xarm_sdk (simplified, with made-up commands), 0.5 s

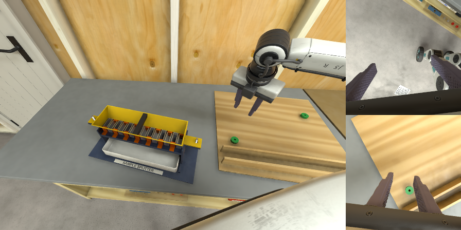R 420 -394 158, 14 -26 -96, -88 -47 -1, 48. L 180 450 235, 0 0 -100, 29 -96 0, 128. Base. Head -17 48. Camera 145 -23 540, 63 -20 -75, -30 -96 0
right.set_servo_cartesian([420.2, -394.4, 158.4, -179.7, -17.2, -62.2])
right.set_gripper_position(316)
left.set_servo_cartesian([180.2, 449.6, 235.1, 180.0, 0.2, 16.9])
left.set_gripper_position(850)
base.move(0.0, 0.0, 0.0)
head.move(-17.2, 48.5)

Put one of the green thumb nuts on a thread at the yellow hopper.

right.set_servo_cartesian([409.5, -518.5, 135.0, -180.4, -17.7, -71.7])
left.set_servo_cartesian([180.0, 449.8, 234.9, 180.0, 0.2, 16.9])
head.move(-17.1, 48.5)
